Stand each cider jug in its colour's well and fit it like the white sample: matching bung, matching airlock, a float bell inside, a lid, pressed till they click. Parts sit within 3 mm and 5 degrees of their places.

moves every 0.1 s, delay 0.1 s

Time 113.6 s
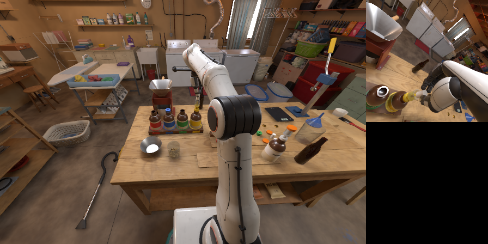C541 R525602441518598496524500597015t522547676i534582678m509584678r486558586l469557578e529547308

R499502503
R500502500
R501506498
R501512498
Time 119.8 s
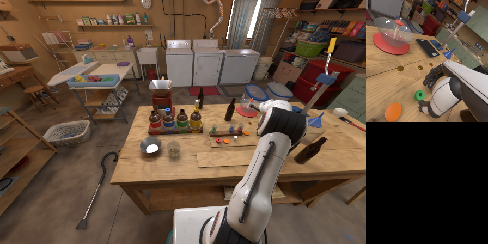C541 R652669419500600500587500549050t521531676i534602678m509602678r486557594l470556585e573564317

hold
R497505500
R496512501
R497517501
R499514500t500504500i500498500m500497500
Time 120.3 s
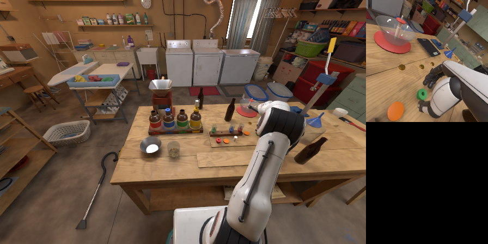C541 R651672419500600500587500549050t521531676i534602678m509602678r486557594l470556585e573565318

R500509498t500509500i500492500m500492500
R500504498t500512500i500489500m500488500
Rt500511500i500489500m500488500
Rt500503499i500499499m500499499l500500499
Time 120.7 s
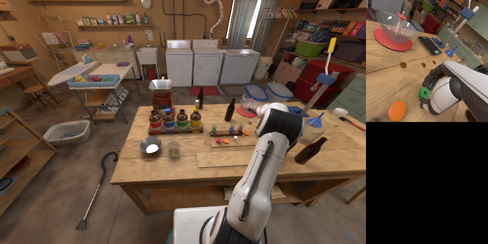C541 R651676419500600500587500549031t521540677i534591678m509593679r486557594l470556585e574567319

Rt501517495i499495498m499494496r500500497l500500497
Rt503532489i498489496m499487494r500500496l501500496
Rt504536486i497483495m499482493r500500496l501501496
Rt502528490i498486496m500485494r500500496l501501496
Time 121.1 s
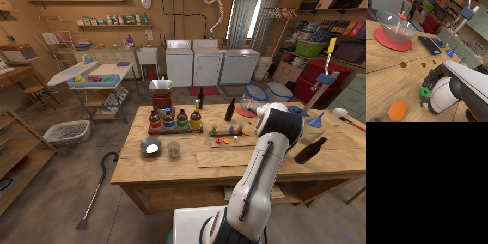C541 R651676419500600500587500549027t522544675i534592677m509593677r486557590l470556581e574567319

R499496499t501523493i498487497m500485495r500500496l501501497
R498486499500498500500r500501496l501501497
R497473499500495500500r500501496l500501497
R493459498500492500500t501527491i498487496r500501496l500501497
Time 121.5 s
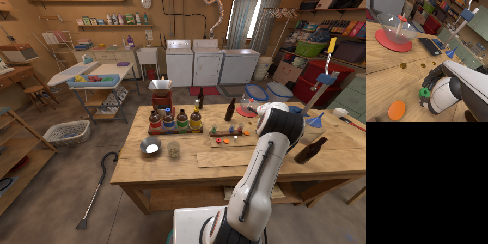C541 R650671419500600500586500552028t522543676i534591678m509592677r486558585l470558576e573564317

R487453497500490501500r499501496l500501497
R478451496500489501500t502531489i498485495m499484494l500501497
R471453495500488500500t502535487i498484495m499482493r499502498
R463458494500488500500t502537486i497483494m499481492
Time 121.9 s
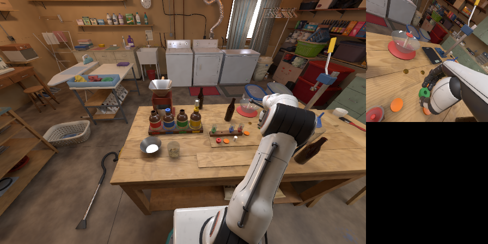C541 R644654418500600500578500563027t522543676i534590677m508592677r486559581l469559573e569557311

R457465493500488501500r500502499
R452471492500488502500r500502499
R450476492499488501500
R449480492499487501500
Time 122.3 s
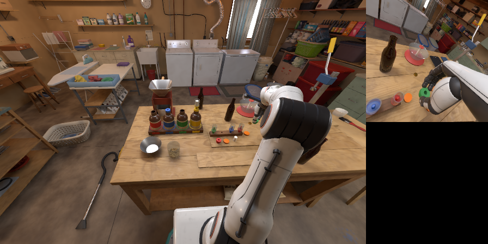C541 R623638415501600501564499577027t522543676i533590677m508592677r486561580l469559572e558544299

R447482493499487502500
R447483495499488502500
R447483496499488501500
R447483497500488501500
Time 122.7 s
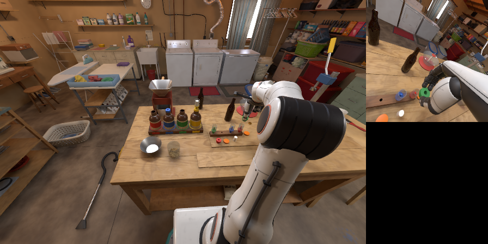C541 R601631413501600500548499588027t522543676i533590677m508592677r486561580l469559572e549539289

R446483499500488502500
R446483501499488502500
R447483502499488502500
R447482504500487501500
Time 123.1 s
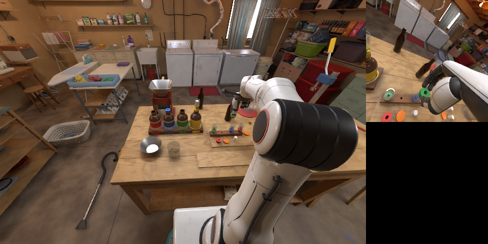C541 R579623414501600500532499595027t522543676i533590677m508592677r486561580l469559572e544536283

R447483506500487501500
R448483508499488502500
R448483510499488502500
R448483511500488502500
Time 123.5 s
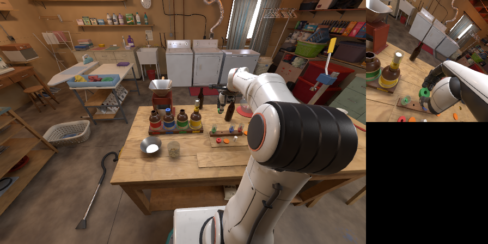C541 R556616417501600500514500599027t522543676i533590677m508592677r486561580l469559572e541536282

R449483512500488501500
R450483514500488501500t501537486
R450483516500487502500
R451484517500488502500
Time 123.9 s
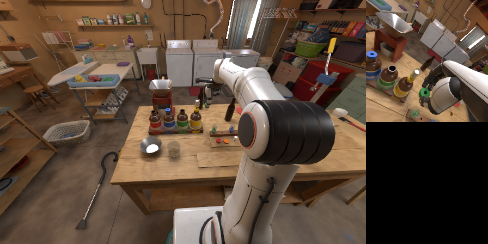C541 R535609424501600500496500600027t521543676i533590677m508592677r486561580l469559572e538537287

R451484518500488501500
R451488519501488501500
R452494519501488501500
R456503517500489501500
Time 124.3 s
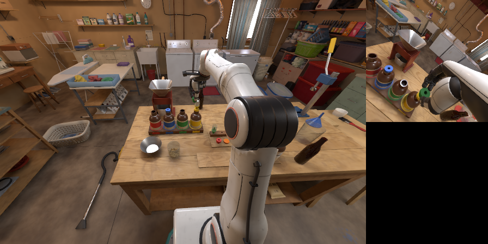C541 R514604432501600500478501597027t521543676i533590677m508592677r486561580l469559572e534541297

R462512515500490502500
R470523512501491502500
R478531509501491501500
R487536505501492501500
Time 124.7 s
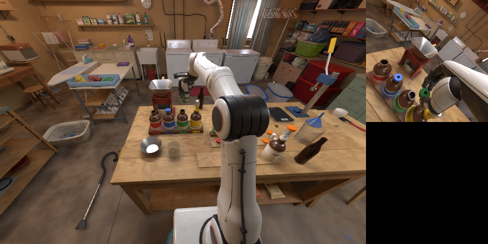C541 R500613438501600499464501593027t521543676i533590677m508592677r486561580l469559572e531546306

R493536503501493502500
R498528500
R501517500
R501508499
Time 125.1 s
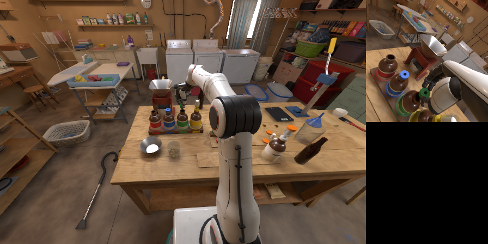C541 R498625438500600500458500591027t521543676i533590677m508592677r486561580l469559572e531547308

R501504499t501531489i498487496m500485494r500501499l500501499
Rt500525491i499490497m501487495
R501500499
hold
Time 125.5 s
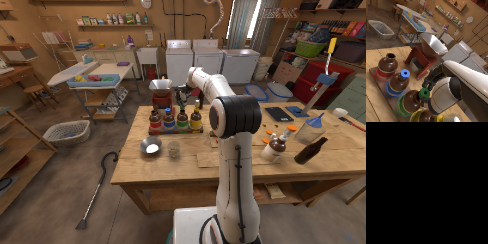C541 R498627439500600500458500591027t520542676i534590677m509592677r486562579l469560571e531547309

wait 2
Rt502526492r499500500l501499501
R502499498
R503499498
hold
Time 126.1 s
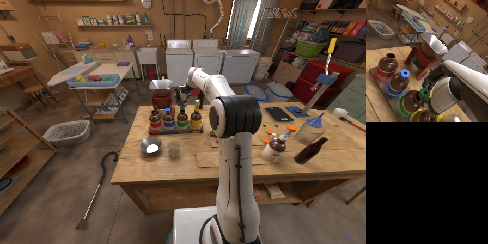C541 R498627438500600500458500591028t520542676i534590677m510593677r485562579l469559572e531547308

R501499499
hold
hold
Rt503526492i498490497
hold
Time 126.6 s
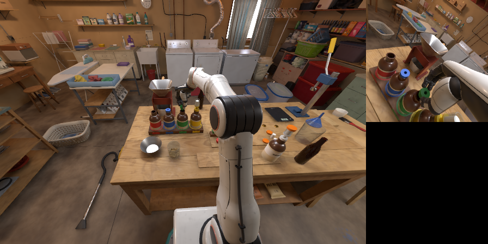C541 R498627438500600500458500591028t520542676i534590677m510593677r485562579l469559572e531547308

hold
R500503499500500499500
R500507499
R500509499500500499500
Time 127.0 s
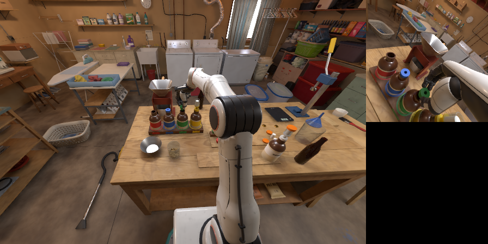C541 R498629438501600500458501591028t520542676i534590677m510592677r485562579l469559572e531548309

R501509499
R501509499
R501510499
R501510499
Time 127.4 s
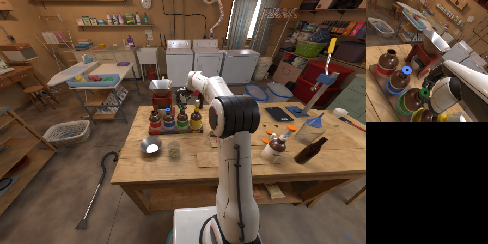C541 R498633438501600500458501591028t520542676i534590677m510592677r485562579l469559572e531548310

R501510498t503526492m499487495
R501509498
R501513498t504530490i497488496m499485494
R501515497t505534488i497486496m499483493
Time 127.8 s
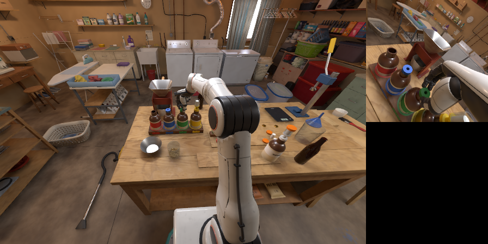C541 R498635439501600501458500591027t521542676i534590677m509592677r485562579l469559572e530548310

R502516497t505538486i497484495m499482493
R501516497t505537486
hold
hold
R501507498t502519495i499491498m500490497
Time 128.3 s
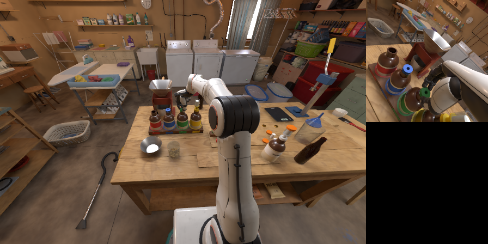C541 R498635439501600501458499591027t521543675i533590677m508593677r485562579l469559572e530548310

R501500499t500499500i500499500m500499500l500500501
R501498499i500501500m500501500l500500501
R501497499t500499500i500501500l501500500
R501495498t500499500i500502500m500502500l501500500
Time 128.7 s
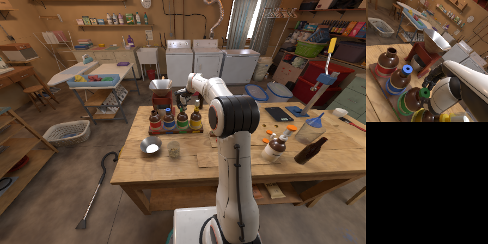C541 R498634439501600500458500591031t521541676i534591677m508594677r485562579l468559573e531548310

R501492498t500498500i500502500m500502500
R502482497t500491500i500509500m500508500r501497504l501498503
R504472494t500496500i500504500m500503500r500498504l501498504
R511469485500499500500t501494500i500505500m500504500r500497509l501497508
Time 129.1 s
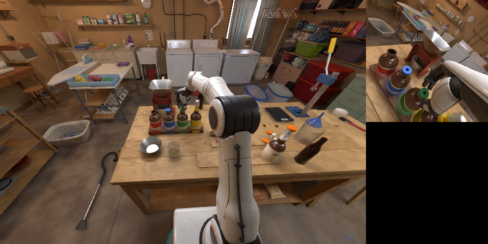C541 R498629438501600500458500591043t521535676i534598678m508600678r486560582l469558574e531547307

R520474474r500499506l500499505
R529486465l500500504
R534498460i500501500m501500500r500500503l501500502
R539505461499499500500l501500502
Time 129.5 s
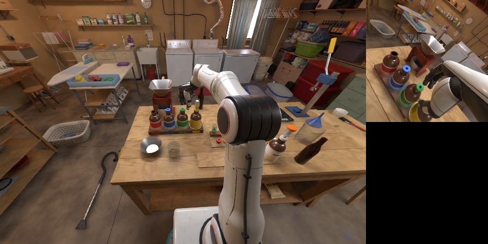C541 R508621426501600501457500590048t521532676i534601678m508602678r486558589l469556581e535539294

R542507465r500500503l501500502
R547507472499499500500r500500503l501500502
R550507481
R553508492r500499502l500499501
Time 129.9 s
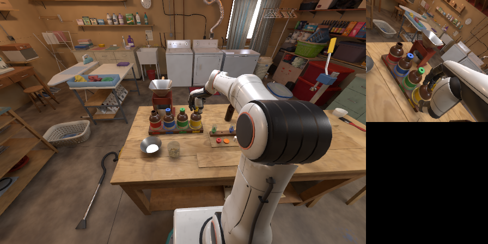C541 R526623413500600501456499590049t521531676i534601678m509601678r486558593l470556584e539536284

R552509501r500499501
R550512507498499500500
R547517509499499500500
R539525508
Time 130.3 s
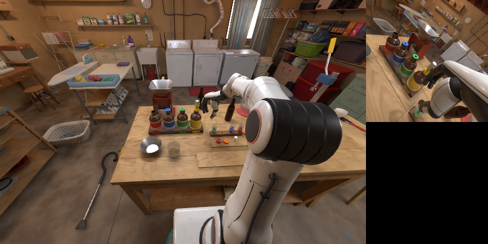C541 R548628414500600500455500589049t521531676i534601678m509601678r486557594l469555584e545538290

R529531506
R519536504
R511536502
R505527500
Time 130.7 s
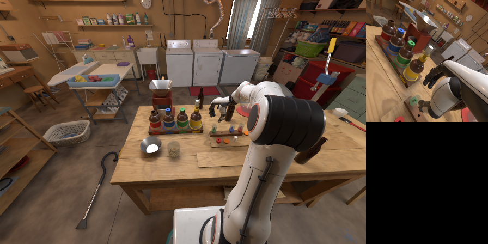C541 R559642417499600499455500589049t521531676i534601678m509601678r486557594l469555584e549542298

R501517498
R499508498
R499504499
hold
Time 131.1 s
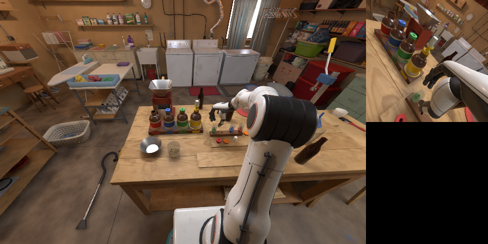C541 R560649417500600500455500589049t521531676i534601678m509601678r486557594l469555584e550543300

hold
hold
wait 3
R499499499
hold
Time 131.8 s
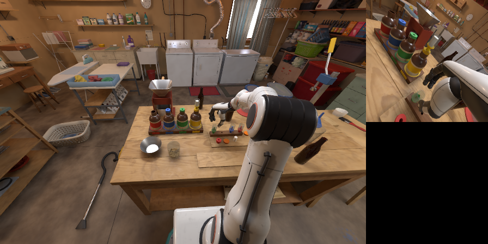C541 R560649417500600500455500589049t521531676i534601678m509601678r486557594l469555584e550543300

hold
hold
R500508498
R499516498
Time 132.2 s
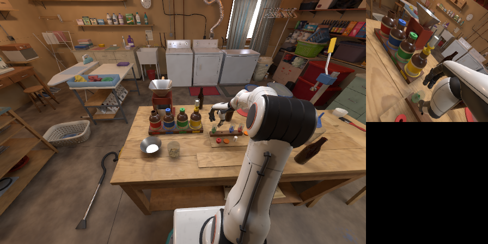C541 R560650417500600500455500589049t521531676i534601678m509601678r486557594l469555584e550543300

R499520498
R500518499
R500515498
R501510499t500501500i500499500m500498500
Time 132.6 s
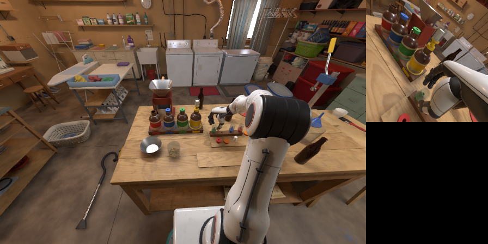C541 R559658417500600500455500589049t521531676i534601678m509601678r486557594l469555584e551545302

R500506499t500507500i500493500m500492500
R500503499t500510500i500489500m500489500
Rt500510500i500489500m500489500
Rt500509500i500491500m500495500
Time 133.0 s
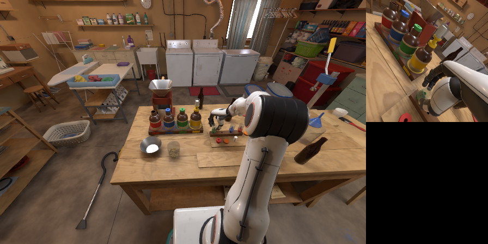C541 R559661417500600500455500589031t522539676i534591678m509592678r486557594l469555584e551545304

Rt500496500i500496500m500501499
R500500499t500505498i499498499m499495498r500500499
Rt502522494i498492497m499488496r500500496l501501497
Rt503530491i498490496m499486495l501501496
